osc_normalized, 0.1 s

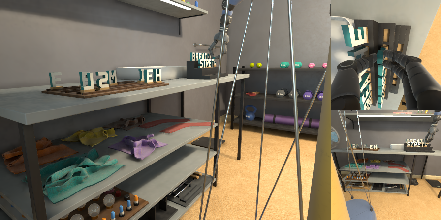R 685 -862 941, 22 4 -97, -96 -15 -23, 12, tips 0 -32 177, 15 2 173, -15 2 173. Base. Camera -118 645 906, 64 -74 -21, -76 -65 -2

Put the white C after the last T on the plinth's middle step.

[0.000, 0.000, 0.000, 0.000, 0.000, 0.000, 1.00, 0.000, 0.000, 0.000, 0.000, 0.000, 0.000, 0.000, 0.000, 0.000, 0.000, 0.000, 0.000]
